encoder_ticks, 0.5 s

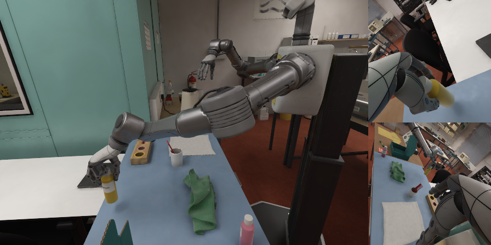R joints 52 59 -19 130 101 -78 -2, 512 -139 1212, 3 13 -99, 21 97 13, 104, tips 9 -10 133, 25 112 135, 6 113 135, -11 113 131. L joints 40 78 -60 89 45 -53 77, 661 616 951, 0 0 -100, -79 -61 0, 38, tips 14 -22 134, 26 -76 136, 7 -76 135, -11 -46 60. Torso joints 801. Base. Camera 153 1004 1381, 40 -84 -36, -91 -41 -4
2634,2719,1830,3528,3194,1159,2027,104,9,-10,133,25,112,135,6,113,135,-11,113,131,2501,2937,1369,3059,2560,1447,2925,38,14,-22,134,26,-76,136,7,-76,135,-11,-46,60,801,0,0,2048

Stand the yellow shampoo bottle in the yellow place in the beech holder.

2635,2719,1830,3528,3195,1159,2027,104,9,-10,133,25,112,135,7,113,135,-11,113,131,2570,2880,1352,3119,2538,1369,2931,23,16,-44,129,25,-64,133,7,-66,132,-11,-46,61,800,0,0,2048
